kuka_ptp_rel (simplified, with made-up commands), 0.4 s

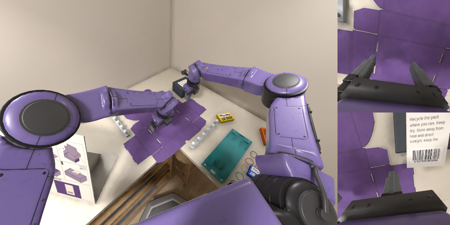R joints 108 45 56 76 87 76 -20, 625 -308 60, 15 6 -99, 40 -92 0, 0. L joints 120 -16 50 77 104 68 80, 486 -100 49, 19 8 -98, 40 -92 0, 94. Torso joints 680. Base. Head -18 50. Camera 124 -24 591, 61 -20 -77, -31 -95 0

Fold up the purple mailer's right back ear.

R: PTP_REL {A1 -1.08, A2 -1.20, A3 0.28, A4 -2.10, A5 0.58, A6 -0.22, A7 -0.78}
